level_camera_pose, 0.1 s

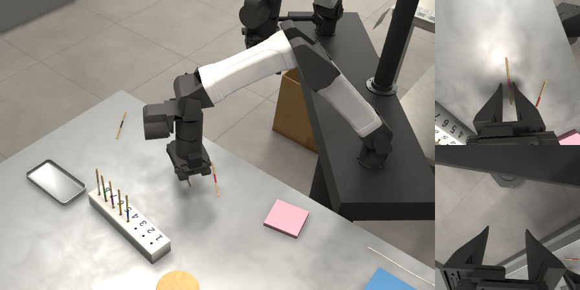R 185 778 1173, -4 100 0, 9 0 -100, 75. L -51 872 863, -1 100 -2, 94 2 35, 22. Camera 885, 2 68 73, 100 -4 0
R546695543496600500509500400075 L487718466499600498594502535022

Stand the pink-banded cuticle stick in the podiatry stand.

L488718466499600498594501535022
